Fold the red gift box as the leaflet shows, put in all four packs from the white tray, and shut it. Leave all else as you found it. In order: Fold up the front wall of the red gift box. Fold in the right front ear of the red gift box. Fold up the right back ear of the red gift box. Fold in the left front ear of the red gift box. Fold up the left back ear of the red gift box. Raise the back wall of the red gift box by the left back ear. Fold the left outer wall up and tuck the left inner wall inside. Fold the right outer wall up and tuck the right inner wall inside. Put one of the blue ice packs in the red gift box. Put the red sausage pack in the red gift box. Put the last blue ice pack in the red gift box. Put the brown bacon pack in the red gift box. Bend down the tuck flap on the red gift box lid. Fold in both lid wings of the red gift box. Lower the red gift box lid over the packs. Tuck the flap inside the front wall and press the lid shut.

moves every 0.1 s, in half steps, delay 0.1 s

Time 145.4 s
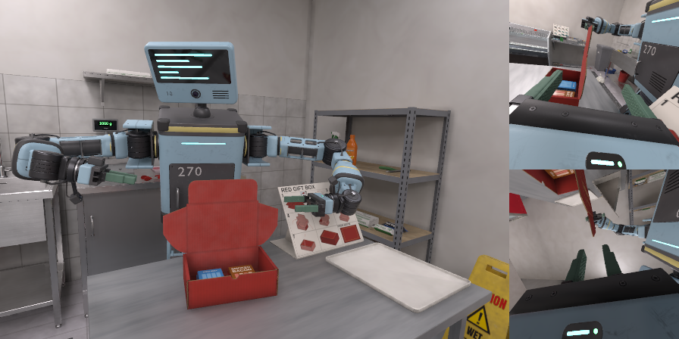C509 R416543453594520527472504596031e313529496 L532567488402500480480503598110e587529566

R536508507
R560512512e523522473
R578514514502498502500e533536463
R594520518e543544455
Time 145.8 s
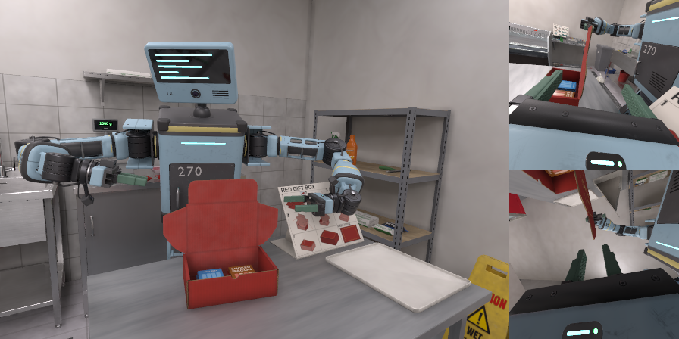C509 R425545455594521527472504596031e316531493 L532566488402500480480503598110e586529566

R600520519502500502497e551550451
R592518518502500500500e553550457
R580514518502500500493e549538465
R566512518e541520471
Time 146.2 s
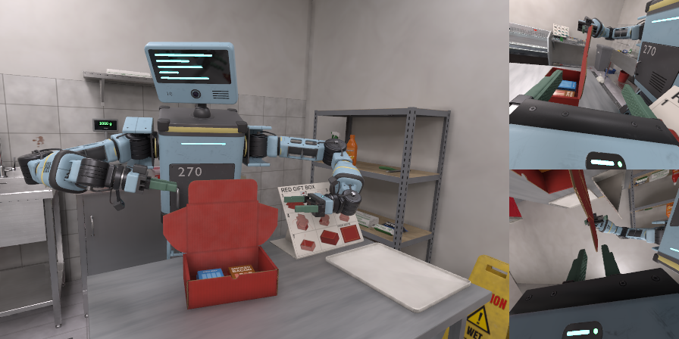C509 R448549459594521528471502596021e329543481 L532566488402500480480503598110e587529566

R554514515500500500492e535512475
R542512513
R534506509504500502487
R522504497524500509500
